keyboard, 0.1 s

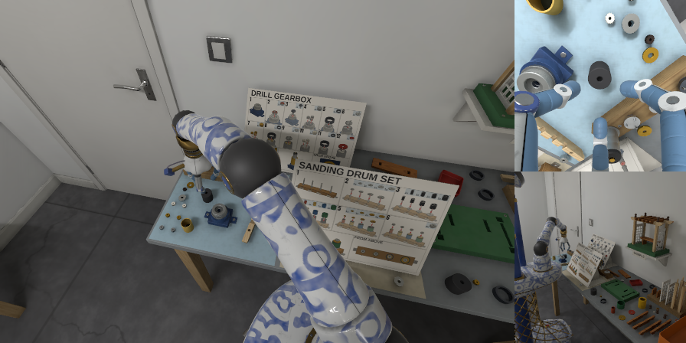R -182 675 500, 0 100 1, -6 -1 100, 51, tips 0 -34 147, 29 17 147, -29 17 146. Base. Camera 781, 0 78 63, 100 0 0

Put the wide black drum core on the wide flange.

> a1 f16 x1
